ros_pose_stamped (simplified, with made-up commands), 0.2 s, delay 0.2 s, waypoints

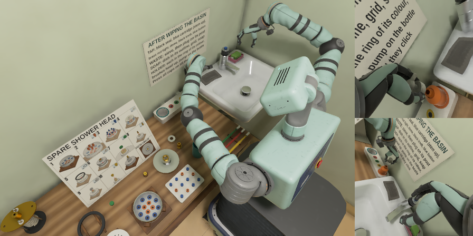R 522 -382 312, 0 0 -100, 94 34 0, 52, tips 12 7 105, 17 71 106, 3 71 105. L 665 -117 164, 0 0 -100, -94 34 0, 23, tips 12 -19 104, 20 -55 105, 4 -54 105. Base. Camera 50 517 968, 46 -39 -80, -69 -73 -4
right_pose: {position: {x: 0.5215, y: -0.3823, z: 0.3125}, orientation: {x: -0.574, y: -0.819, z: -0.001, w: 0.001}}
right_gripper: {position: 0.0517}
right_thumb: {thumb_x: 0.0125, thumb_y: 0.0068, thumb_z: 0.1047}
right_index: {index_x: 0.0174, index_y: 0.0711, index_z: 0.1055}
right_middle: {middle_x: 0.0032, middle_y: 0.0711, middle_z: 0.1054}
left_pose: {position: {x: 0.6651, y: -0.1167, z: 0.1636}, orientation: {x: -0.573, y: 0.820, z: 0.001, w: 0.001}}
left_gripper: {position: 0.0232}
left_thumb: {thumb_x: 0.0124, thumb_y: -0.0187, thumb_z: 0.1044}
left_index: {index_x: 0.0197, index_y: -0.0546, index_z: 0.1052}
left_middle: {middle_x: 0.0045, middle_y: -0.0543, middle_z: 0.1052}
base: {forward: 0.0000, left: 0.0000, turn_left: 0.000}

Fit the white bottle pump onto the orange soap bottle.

right_pose: {position: {x: 0.5216, y: -0.3821, z: 0.3125}, orientation: {x: -0.578, y: -0.816, z: -0.001, w: -0.001}}
right_gripper: {position: 0.0523}
right_thumb: {thumb_x: 0.0132, thumb_y: 0.0064, thumb_z: 0.1047}
right_index: {index_x: 0.0173, index_y: 0.0713, index_z: 0.1055}
right_middle: {middle_x: 0.0032, middle_y: 0.0713, middle_z: 0.1054}
left_pose: {position: {x: 0.6643, y: -0.1162, z: 0.1598}, orientation: {x: -0.573, y: 0.820, z: -0.014, w: 0.012}}
left_gripper: {position: 0.0090}
left_thumb: {thumb_x: 0.0140, thumb_y: -0.0350, thumb_z: 0.1001}
left_index: {index_x: 0.0191, index_y: -0.0469, index_z: 0.1034}
left_middle: {middle_x: 0.0045, middle_y: -0.0469, middle_z: 0.1022}
base: {forward: 0.0001, left: -0.0002, turn_left: 0.000}
